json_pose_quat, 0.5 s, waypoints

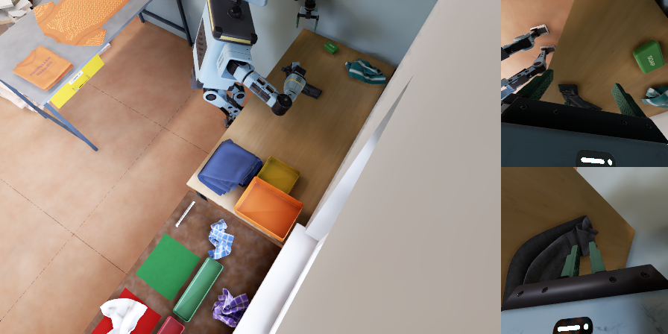R 442 -93 61, 7 70 -71, 7 71 70, 19. L 574 149 180, -9 -23 -97, 93 -38 0, 110. Base. Camera -30 -1452 1725, 4 39 -92, 99 -16 -3
{"right": {"position": [0.442, -0.093, 0.061], "rotation": [0.017, 0.046, 0.924, 0.379], "gripper": 0.019}, "left": {"position": [0.574, 0.149, 0.180], "rotation": [0.069, 0.824, 0.553, -0.102], "gripper": 0.110}, "base": [0.000, 0.000, 0.000]}

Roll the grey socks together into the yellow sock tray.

{"right": {"position": [0.443, -0.076, 0.076], "rotation": [0.008, 0.046, 0.975, 0.216], "gripper": 0.039}}
